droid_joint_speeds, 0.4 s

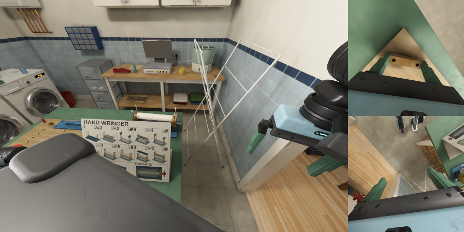R joints 102 29 -62 116 -76 115 -90, 346 -116 1193, 0 0 -100, 0 100 0, 110. L joints 111 132 -125 97 -101 64 -152, 38 676 845, -1 -1 -100, -84 54 1, 81. Torso joints 505. Base. Head 27 40. Camera 106 39 1440, 68 35 -64, 45 -89 0

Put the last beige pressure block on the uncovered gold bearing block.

[0.00, 0.00, 0.00, 0.00, 0.00, 0.00, 0.00, 0.00, -0.10, 0.07, 0.28, 0.14, 0.05, 0.21, 0.00, 0.36, 0.001, 0.000, 0.000, 0.000, 0.00, 0.00]
